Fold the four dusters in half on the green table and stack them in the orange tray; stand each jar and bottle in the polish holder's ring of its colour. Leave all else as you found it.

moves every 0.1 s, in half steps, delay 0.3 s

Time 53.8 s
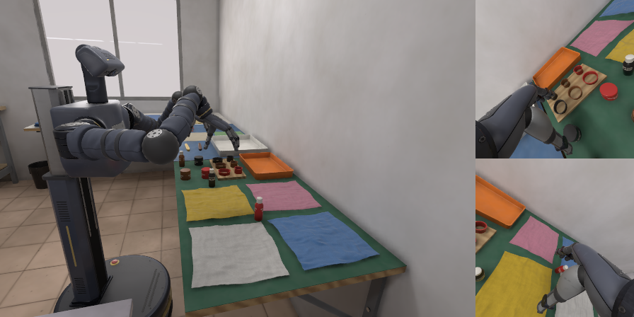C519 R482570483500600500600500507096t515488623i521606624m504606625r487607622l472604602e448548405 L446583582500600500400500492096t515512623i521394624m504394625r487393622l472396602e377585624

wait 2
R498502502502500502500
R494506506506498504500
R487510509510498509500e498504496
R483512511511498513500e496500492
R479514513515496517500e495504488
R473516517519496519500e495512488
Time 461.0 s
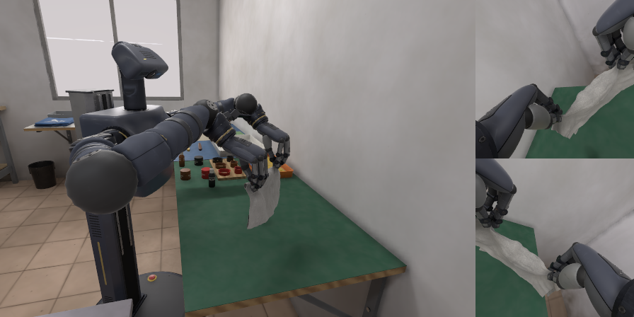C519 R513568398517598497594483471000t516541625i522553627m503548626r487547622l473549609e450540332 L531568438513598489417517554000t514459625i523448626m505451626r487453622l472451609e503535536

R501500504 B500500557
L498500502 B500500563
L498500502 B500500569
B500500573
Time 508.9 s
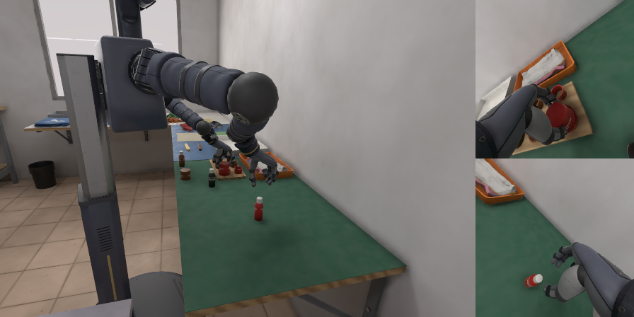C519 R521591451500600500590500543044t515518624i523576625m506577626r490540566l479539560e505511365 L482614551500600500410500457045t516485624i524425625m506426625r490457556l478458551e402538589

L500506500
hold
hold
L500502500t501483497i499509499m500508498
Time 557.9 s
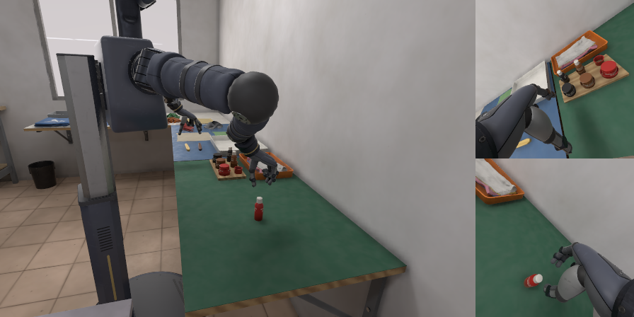C519 R521592451500600500590500543044t515518624i523576625m506577626r490540566l479539560e505511366 L432580585500600500410500457096t515511623i524399626m506396626r490460566l479461559e336501583

R500524500
R498526499
R498528499
R501530498t500501500m500499500e509508512
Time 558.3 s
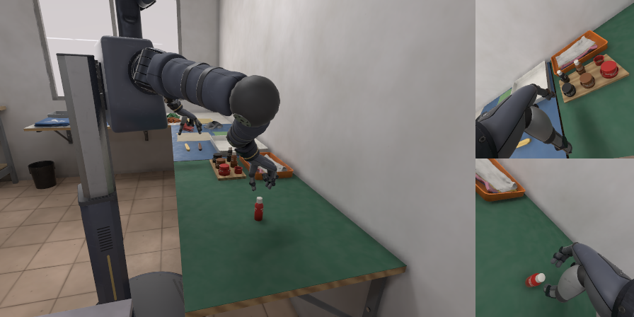C519 R521598451500600500590500543044t515518624i523576625m506577626r490540566l479539560e506513367 L432580585500600500410500457096t515511623i524399626m506396626r490460566l479461559e336501583

R500528500t501506499i500498500m500497499l500500499e511506513
R502526501t500504500i500497500m500496500
R500526500t501508499i500496500m500496499
R498524499t501519496i499491499m500491498r500500497l501500498
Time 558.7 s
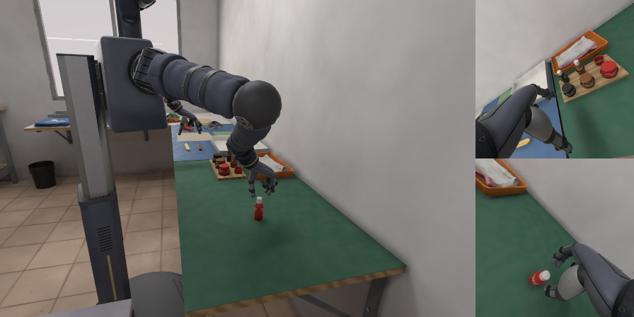C519 R521604451500600500590500543040t515520624i523576625m506575625r490540566l478539560e508515370 L432580585500600500410500457096t515511623i524399626m506396626r490460566l479461559e336501583

R498520499t500501500i500499500m500499500r500500501l501500500
R500516500t501511498i500493499m500493499r500500499l500500499
Rt499490502i501501500m500502501r500500502l500500501
R500502500l500500501
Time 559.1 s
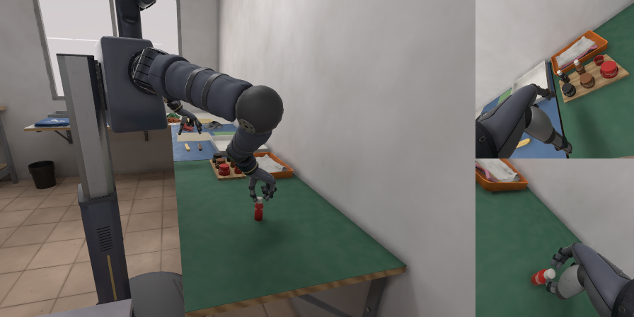C519 R521609450500600500590500543024t516531623i523570625m506569624r490540565l479539559e509518371 L432580585500600500410500457096t515511623i524399626m506396626r490460566l479461559e336501583

hold
Ri500501501
Rt500502500i500498500m500498500
R501502503t501505500i500499500m500499500r500500499
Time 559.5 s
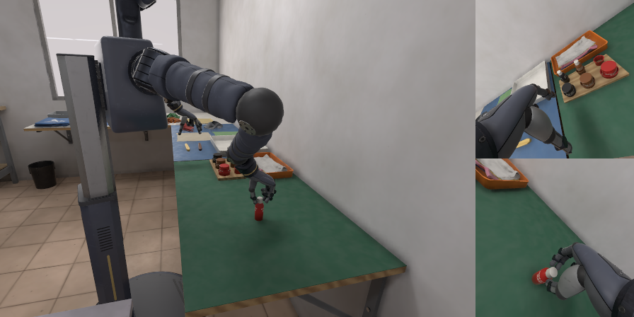C519 R521610450500600500590500543032t515523624i524570625m506570625r490540566l479539560e509518372 L432580585500600500410500457096t515511623i524399626m506396626r490460566l479461559e336501583

R504504505t500503500i500498500m500498500r499500500
Rt500505499i500497500m500498500r500500499l500500499
Rt500499500i500499500m500499500r500500501l501500500
Rt500505499i500498500m500498500r500500499l500500499
Rt500498500i500501500m500500501r500500501l500500501
